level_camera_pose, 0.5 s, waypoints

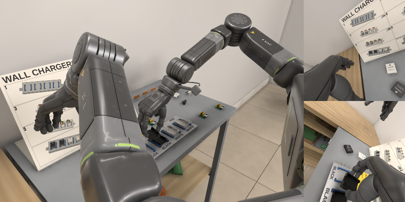R 11 451 617, -6 100 -4, -82 -7 -56, 35, tips 15 20 124, 23 70 126, 6 70 125, -10 43 56, -22 42 51. L -174 316 423, 0 100 0, 91 0 -42, 96, tips 15 12 123, 21 -106 124, 4 -106 125, -13 -107 122, -28 -104 102. Base. Camera 525, 1 48 88, 100 -3 0
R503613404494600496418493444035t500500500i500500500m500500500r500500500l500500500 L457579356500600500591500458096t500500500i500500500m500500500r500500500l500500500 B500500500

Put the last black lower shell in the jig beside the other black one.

R497616397494600492433490426020t501513497i499494498m500494498 L456579356
